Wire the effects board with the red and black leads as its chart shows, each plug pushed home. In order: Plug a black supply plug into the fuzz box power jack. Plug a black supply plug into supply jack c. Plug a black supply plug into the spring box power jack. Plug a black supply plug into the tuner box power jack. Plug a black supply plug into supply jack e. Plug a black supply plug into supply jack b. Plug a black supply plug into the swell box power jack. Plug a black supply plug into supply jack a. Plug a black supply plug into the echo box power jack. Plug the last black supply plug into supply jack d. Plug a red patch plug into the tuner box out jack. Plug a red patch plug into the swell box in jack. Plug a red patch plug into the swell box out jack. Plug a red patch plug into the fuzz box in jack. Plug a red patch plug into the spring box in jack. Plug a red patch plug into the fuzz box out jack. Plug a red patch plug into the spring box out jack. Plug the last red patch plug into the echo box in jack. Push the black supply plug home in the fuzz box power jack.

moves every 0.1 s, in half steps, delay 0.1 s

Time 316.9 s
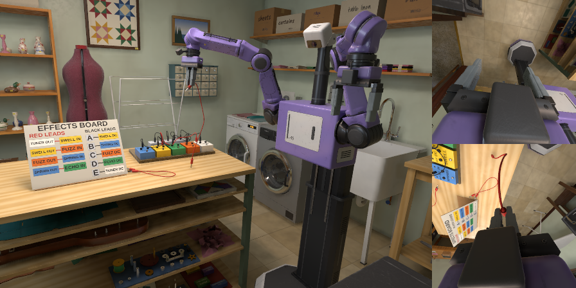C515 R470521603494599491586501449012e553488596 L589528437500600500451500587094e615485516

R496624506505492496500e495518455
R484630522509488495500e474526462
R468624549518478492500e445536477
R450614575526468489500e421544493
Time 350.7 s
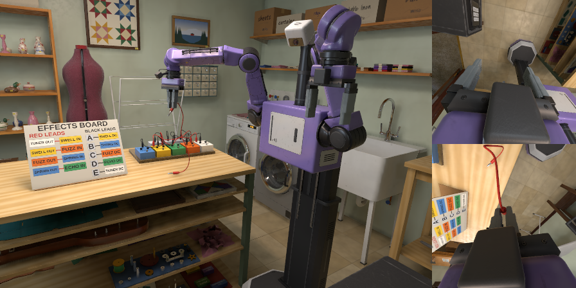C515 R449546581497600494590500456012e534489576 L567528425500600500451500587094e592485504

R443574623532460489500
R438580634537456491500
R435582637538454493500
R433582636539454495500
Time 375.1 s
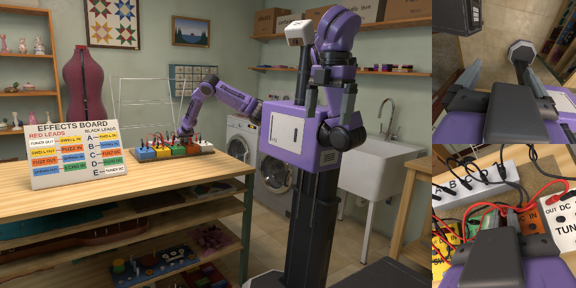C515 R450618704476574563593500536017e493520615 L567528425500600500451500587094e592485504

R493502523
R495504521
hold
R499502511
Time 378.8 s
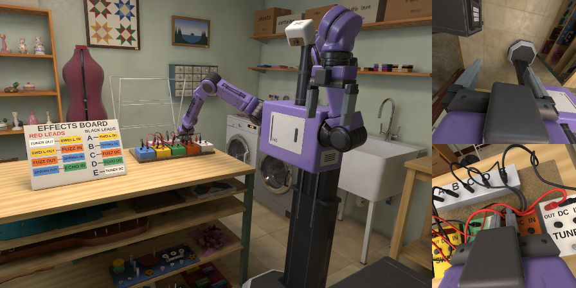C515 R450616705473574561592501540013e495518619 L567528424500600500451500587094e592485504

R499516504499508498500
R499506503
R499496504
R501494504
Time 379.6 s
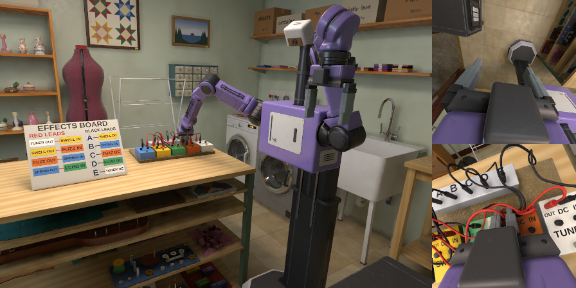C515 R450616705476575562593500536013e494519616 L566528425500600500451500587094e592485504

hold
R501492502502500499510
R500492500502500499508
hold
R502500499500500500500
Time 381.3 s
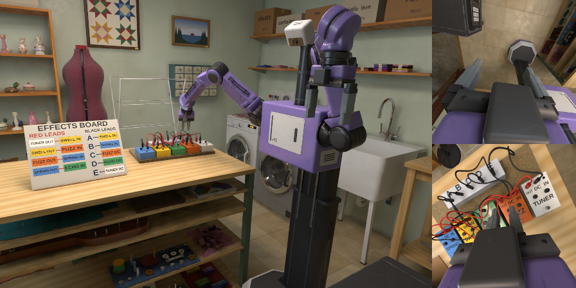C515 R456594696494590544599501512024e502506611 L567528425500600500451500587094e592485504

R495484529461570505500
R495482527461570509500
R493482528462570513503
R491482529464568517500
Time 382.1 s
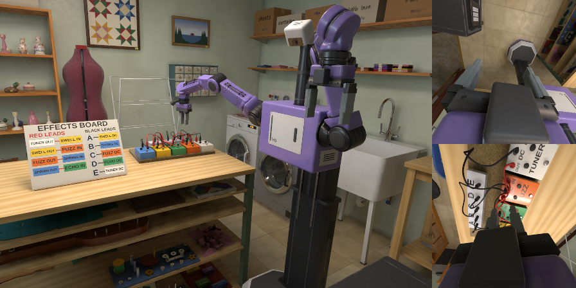C515 R453588705499600499576500436027e505519640 L566528425500600500451500587094e592485504

R482480534478570533503
R481480536483570536500
R481480536486566534500
R482480534490560533500e509482495
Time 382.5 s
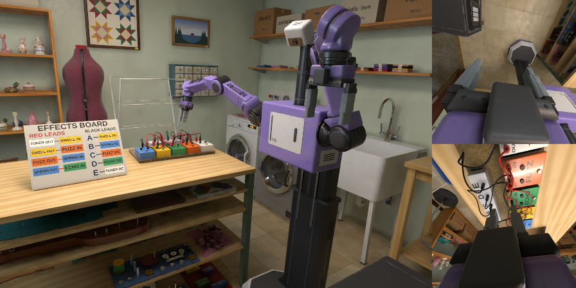C515 R450585711479597489544500410030e510521649 L566528425500600500451500587094e592485504

R485482529495548527500
R491486522496536520500
R494492515498522513500
R498496507500512506500
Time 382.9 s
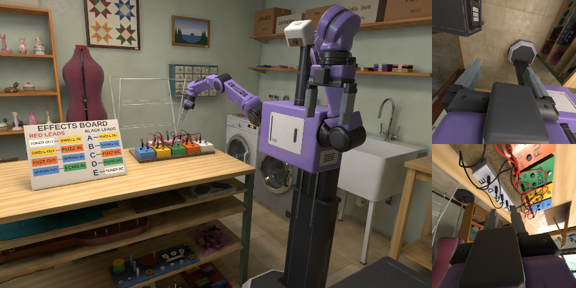C515 R447582716460591494514500401030e512518648 L567528425500600500451500587094e592485504

hold
hold
hold
hold
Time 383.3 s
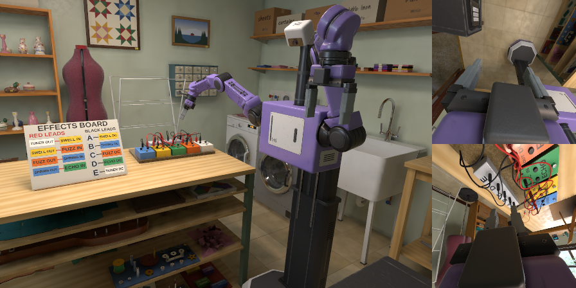C515 R447581717457590496509500400030e512517647 L566528425500600500451500587094e592485504

hold
B502500500
B509500500
B520500500
B531500500
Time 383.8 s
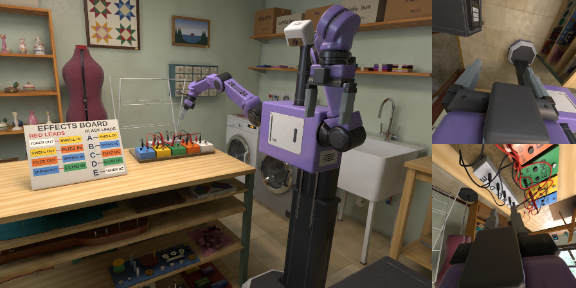C515 R446581716457590496509500400030e511517647 L566527425500600500451500587094e591485503

B541500499
B550500499
B557500499
B563500500
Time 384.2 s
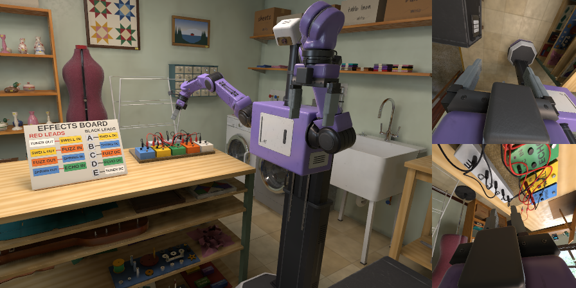C515 R432581708457590496509500400030e497517639 L551528416500600500451500587094e577485495

B567500500
B570500500
B570500500
B569500500
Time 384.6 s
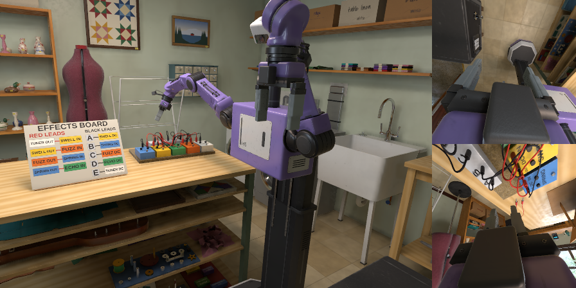C515 R408581695457590496509500400030e473517625 L527528403500600500451500587094e553485482

B566500500
B561500500
B555500500
B547500500
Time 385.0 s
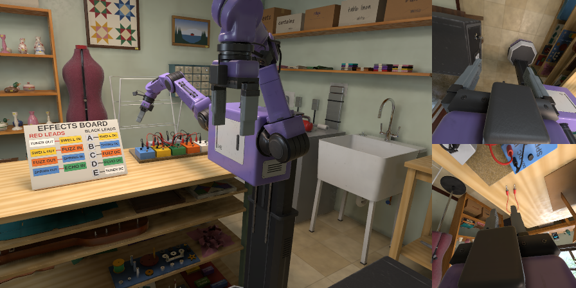C515 R383582681457590496509500400030e448517612 L502528389500600500451500587094e528485468

B538500499
B528500499
B518500500
hold
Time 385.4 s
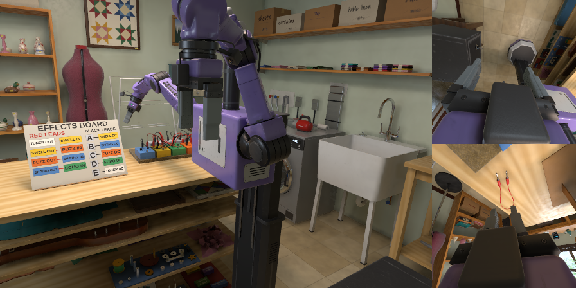C515 R368582673457590496509500400030e434517604 L487528381501600500452500587094e514485460

hold
hold
hold
hold
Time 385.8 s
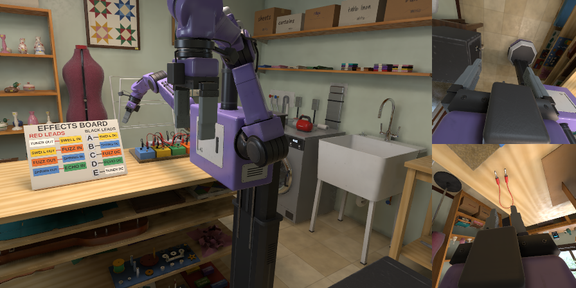C515 R367581673457590496509500400030e432517603 L487528380500600500451500587094e512485459

hold
hold
hold
R503500501
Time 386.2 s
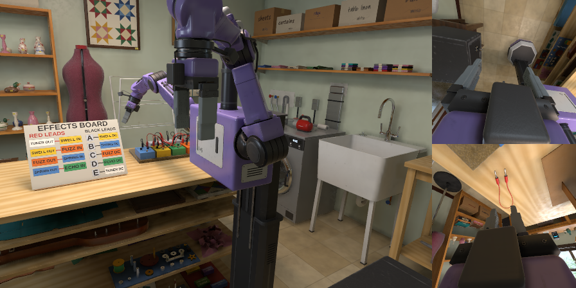C515 R367582672457590496509500400030e432517603 L486528380500600500451500587094e512485459

R499512498
R494528496
R489558491
R486584490
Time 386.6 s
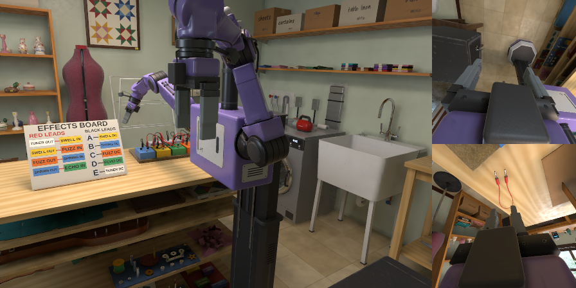C515 R367583672457590496509500400030e432518603 L487528380500600500451500587094e512485459

R483610487
R480624486
R478626484
R480614486501500502500
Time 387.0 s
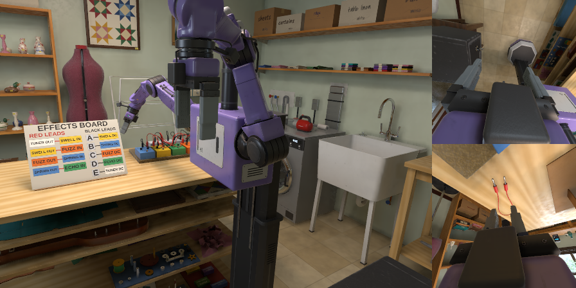C515 R364600670457590496509500400030e429524604 L487528380500600500451500587094e512485459

R486586490
R491556493
R496528495
hold
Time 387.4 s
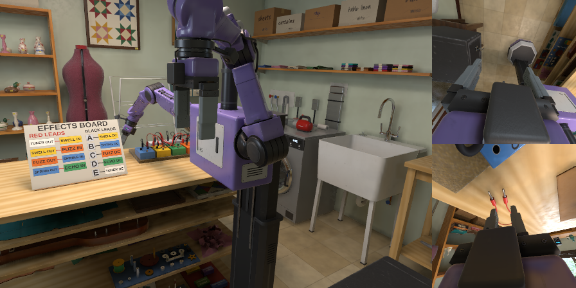C515 R361617668457590496509500400030e427532607 L486528380500600500451500587094e512485459

hold
R500500500
hold
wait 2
R494506500
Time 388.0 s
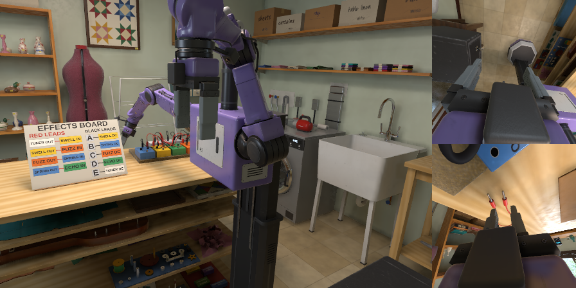C515 R361618668457590496509500400030e427532607 L486528380500600500451500587094e512485459

R485514499499500503500
R471528495499500504500
R460540495500502506497
R454552495500502506500
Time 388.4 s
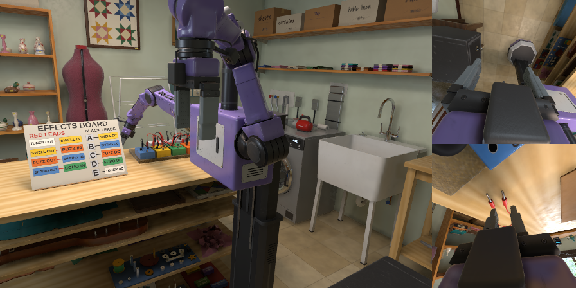C515 R359620667456590496509500400030e427535608 L487528380500600500451500587094e512485459

R454556497500502506500
R463552498
R475542500499502504500
R488530502
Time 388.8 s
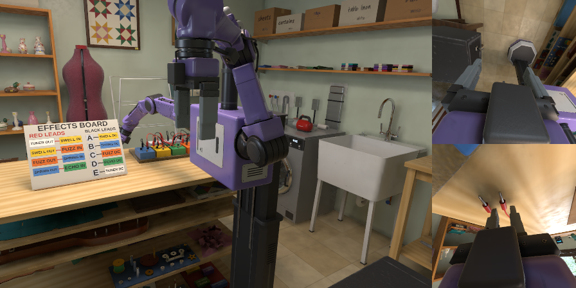C515 R351629666453588496508500400027e426546610 L486528380500600500451500587094e512485459

R494518502
hold
R500504500
hold
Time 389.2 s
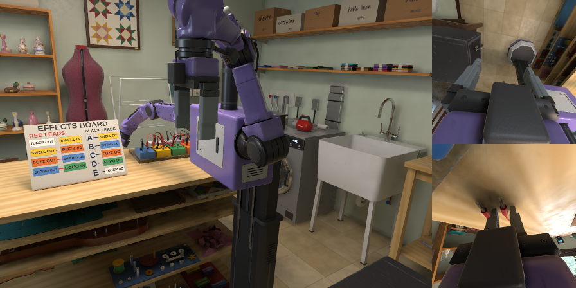C515 R349633667452588496508500400027e426552610 L486528380500600500451500587094e512485459

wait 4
R499500498
hold
hold
R499500498500500500473
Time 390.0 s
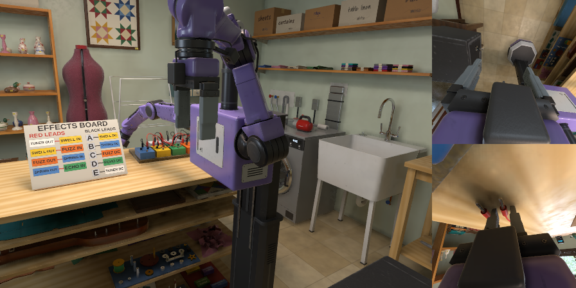C515 R349634666452588496508500400027e426552610 L486528380500600500451500587094e512485459

hold
hold
hold
R502494499
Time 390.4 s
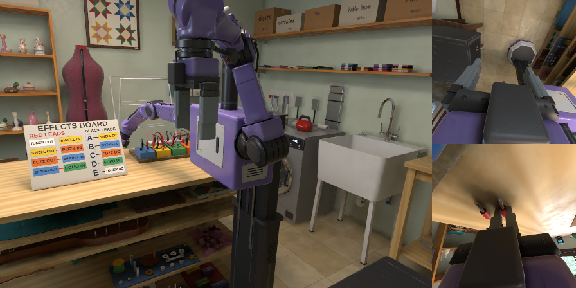C515 R349634666452588496508500400012e426552610 L486528380500600500451500587094e512485459

R504484499
R506466498
R512444498
R520418497
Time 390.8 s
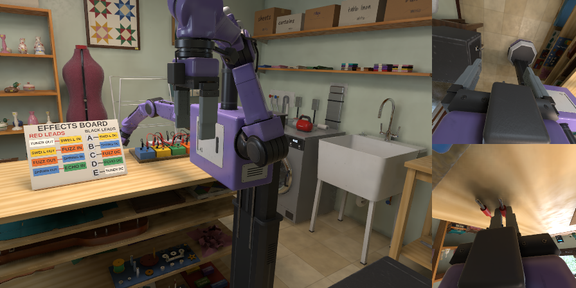C515 R350631666452588496508500400012e426549610 L486528380500600500451500587094e512485459

R534394499e497400473
R546376497e507386466
R560362496e518378460
R571354490499498498500e530378458
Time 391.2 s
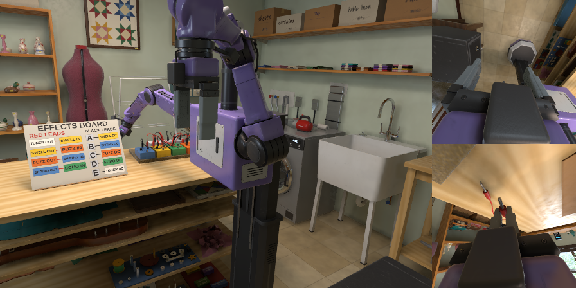C515 R355613666451587496507500400012e426533606 L486528380500600500451500587094e512485459

R578350486499494498500e528386448
R581350476501484496500e521404440
R577352467500472494500e514424438
R573356454501458491500e516436444
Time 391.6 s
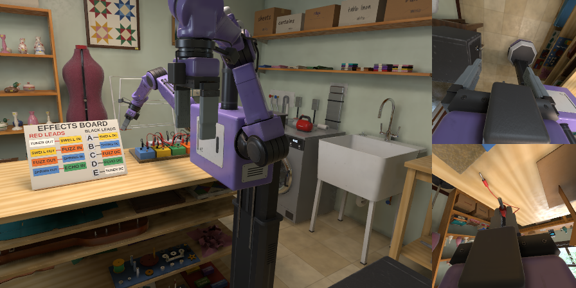C515 R368588664452588495512501401012e431513598 L487528380500600500451500587094e512485459

R571360442501446489500e516446450
R571362435502436487500e516456454
R572364433504432486500e520460459
R569366431506428487500e520464461
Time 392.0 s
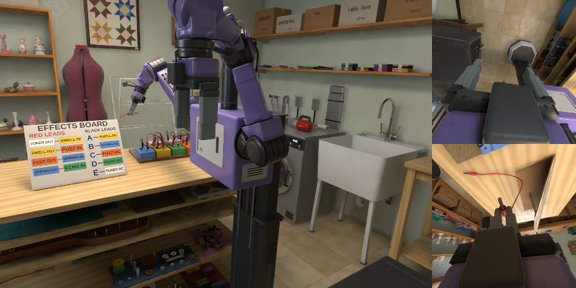C515 R381564655461590483541501409012e434502588 L486528380500600500451500587094e512485459

R568370428506428487500e527462463
R564378421506428487500e522464454
R560390409509426489500e523462445
R551404398509426490500e526462429
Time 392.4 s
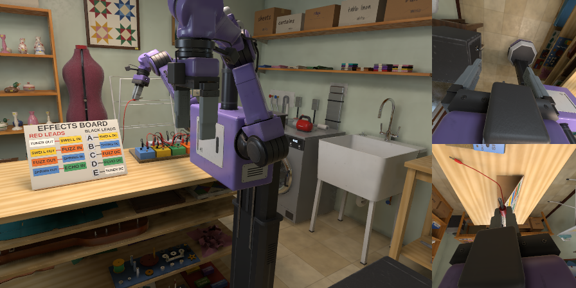C515 R393542643475593474574501433012e439496581 L486528380500600500451500587094e512485459

R545418385511424490500e531462417
R540428376512424492500e534464408
R538432372512424492500e537468400
R536438377511426494500e541476405
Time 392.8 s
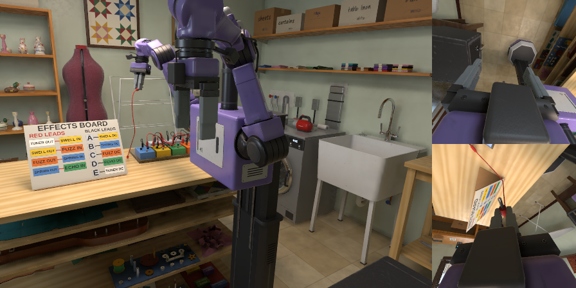C515 R401528624490596474595502470012e444489567 L486528380500600500451500587094e512485459

R532444390511432494500e543482415
R524454411509444497500e538488434
R518466435506460498500e530492452
R509480459504474499500
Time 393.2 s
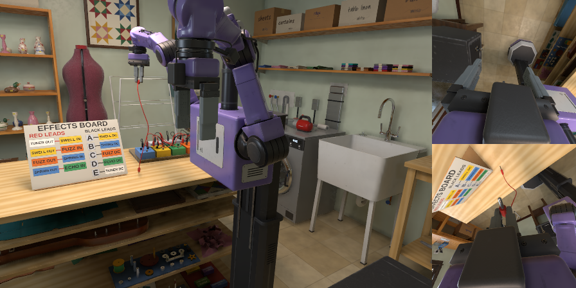C515 R407518607501598479600501507012e451485552 L487528380500600500451500587094e512485459

R504492480
hold
hold
hold
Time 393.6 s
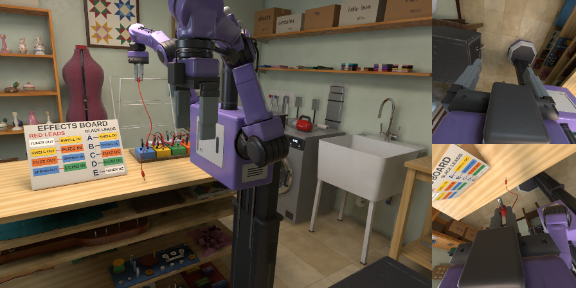C515 R408516603503598481599500515012e453485548 L486528380500600500451500587094e512485459

hold
hold
hold
hold
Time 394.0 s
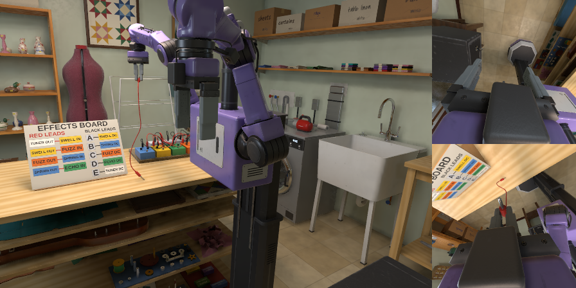C515 R407516603503598481599500515012e453485548 L486528380500600500451500587094e512485459

hold
hold
hold
hold
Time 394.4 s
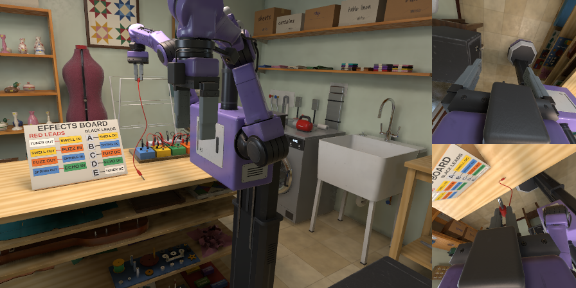C515 R407516603503598481599500515012e453485548 L486528380500600500451500587094e512485459

hold
hold
hold
hold
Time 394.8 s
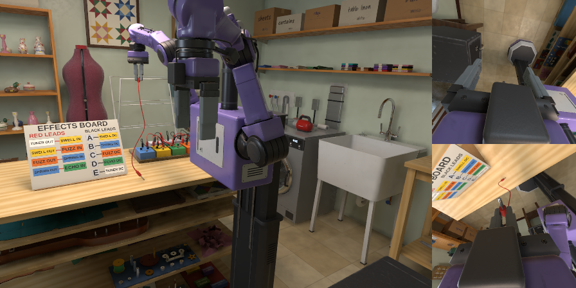C515 R407516603503598481599500515012e453485548 L486528380500600500451500587094e512485459

hold
hold
hold
hold
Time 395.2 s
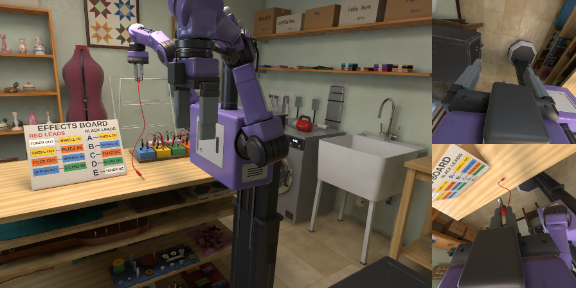C515 R407516603503598481599500515012e453485548 L486528380500600500451500587094e512485459

hold
hold
hold
hold
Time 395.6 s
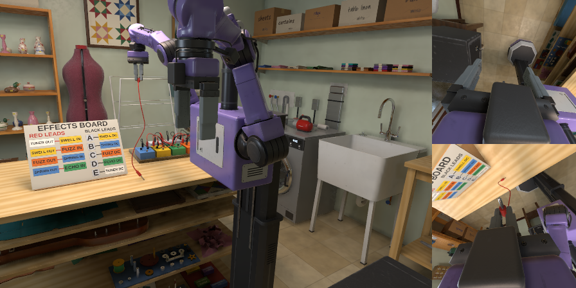C515 R407516603503598481599500515012e453485548 L486528380500600500451500587094e512485459

R494492496497502499500
R484482491497506499500
R467464480496512499500
R453450470494518500500
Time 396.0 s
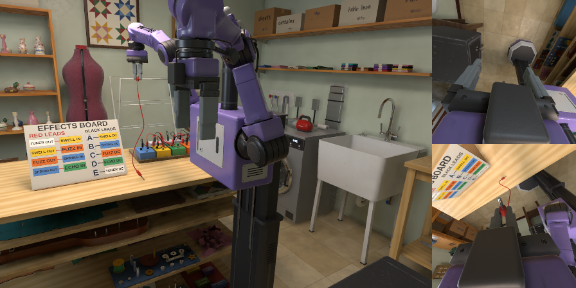C515 R406515602503598480599500513012e454485549 L486528380500600500451500587094e512485459

R436442456494524500500
R424442446492530501500
R414454437492536503500e485506535
R407470428492540503500e469510515
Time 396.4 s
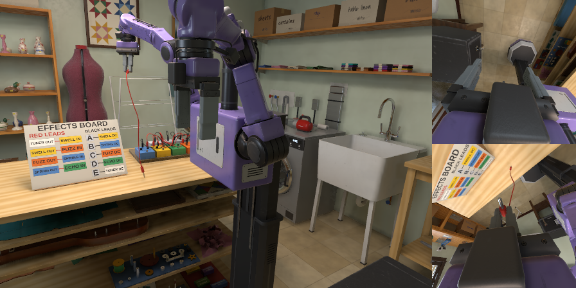C515 R395505594500597476600499499012e456484558 L487528380500600500451500587094e512485459

R401484422492544503500e458516494
R400494418494546502500
R405498423494544502500
R418500433495538504500
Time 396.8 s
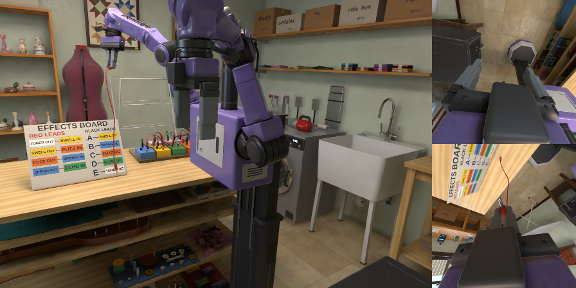C515 R379502581493596474596500474012e449486559 L486528380500600500451500587094e512485459

R436500450497530503500
R457500466497522503500
R477500483
hold
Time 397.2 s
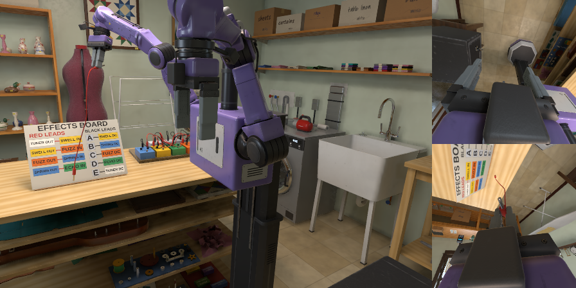C515 R369502573487596473591500458013e444488557 L486528380500600500451500587094e512485459

R497500499
hold
hold
hold
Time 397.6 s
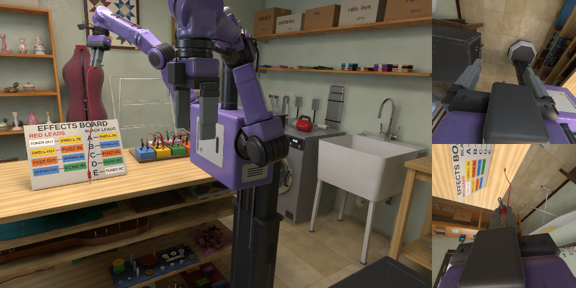C515 R368502572487595473590500457013e443489556 L486528380500600500451500587094e512485459

hold
B497500500
B490500500
B479500501
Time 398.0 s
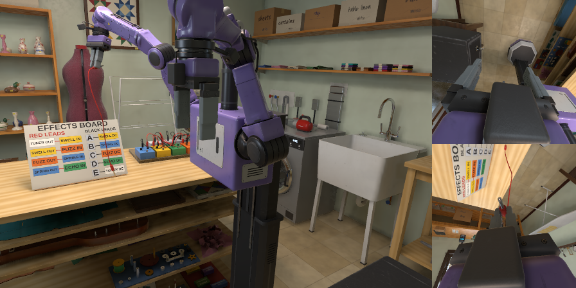C515 R368503572487595473590500457013e444489556 L487528380500600500451500587094e512485459

B467500501
B456500501
B447500502
B440500502
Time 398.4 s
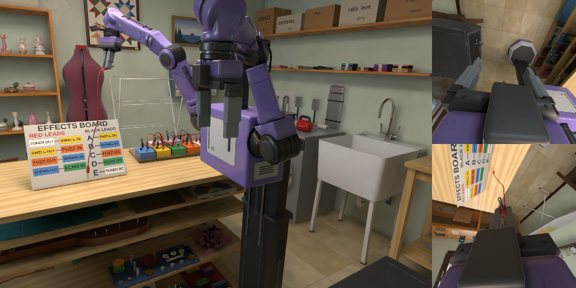C515 R381503579487595473590500457013e455489563 L500528388501600500451500587094e523485465

B435500502
B432500502
B431500502
B433500502
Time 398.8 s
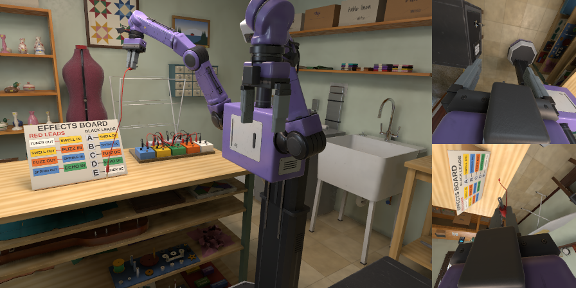C515 R405503592487595473590500457013e478489575 L525528401500600500451500587094e547485478

B437500502
B442500502
B449500502
B459500501
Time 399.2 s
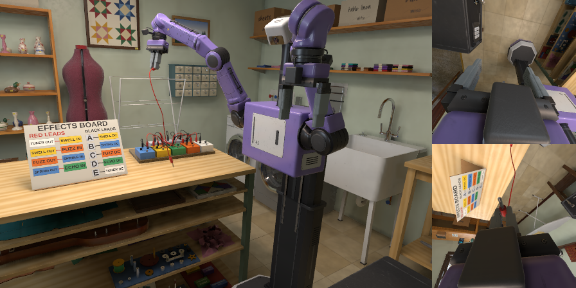C515 R428502605487595473591500458013e501489588 L549527414500600500450500587094e571485492

B470500501
B481500500
hold
hold
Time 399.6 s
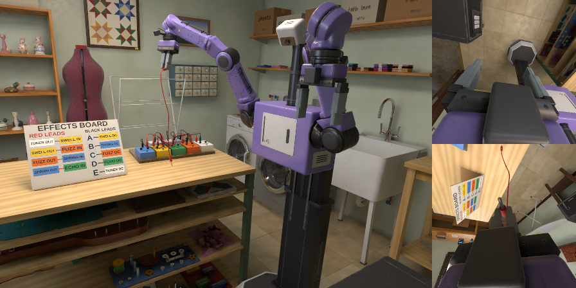C515 R438502610487595473591501458013e512489595 L559527420500600500450500587094e583485499

hold
hold
hold
R505498502500500500500
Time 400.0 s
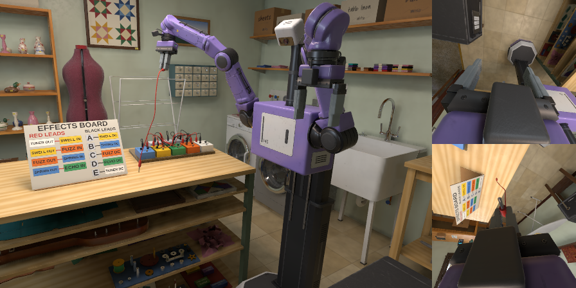C515 R437503609487595473591500458013e513489595 L558528419500600500450500587094e583485499

R503498501
hold
hold
hold
